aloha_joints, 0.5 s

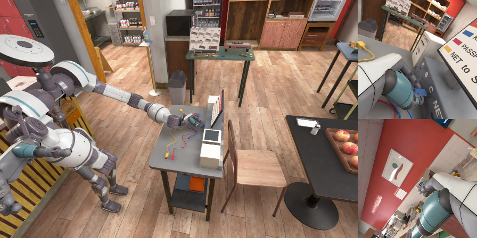R joints 65 1 31 128 -21 -76 66, 606 -569 672, 99 -12 3, -13 -99 5, 119, tips 21 -14 152, 30 130 154, 6 130 155. L joints 51 29 -47 79 -13 -82 153, 888 327 64, 83 4 -55, 9 -99 8, 5, tips 21 -40 154, 24 -75 156, 9 -55 80. Torso joints 556. Base. Camera 993 -723 1023, -20 74 -65, 98 21 -6
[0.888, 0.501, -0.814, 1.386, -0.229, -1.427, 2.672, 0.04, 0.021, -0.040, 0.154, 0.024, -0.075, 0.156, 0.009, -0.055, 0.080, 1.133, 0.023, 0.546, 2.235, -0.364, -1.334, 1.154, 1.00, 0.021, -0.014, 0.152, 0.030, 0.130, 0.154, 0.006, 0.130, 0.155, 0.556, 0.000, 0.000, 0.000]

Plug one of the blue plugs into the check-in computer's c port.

[0.900, 0.486, -0.785, 1.356, -0.169, -1.402, 2.697, 0.00, 0.022, -0.056, 0.149, 0.026, -0.059, 0.151, 0.009, -0.056, 0.079, 1.133, 0.023, 0.546, 2.234, -0.364, -1.333, 1.155, 1.00, 0.021, -0.014, 0.152, 0.030, 0.130, 0.154, 0.006, 0.130, 0.155, 0.556, 0.000, 0.000, 0.000]
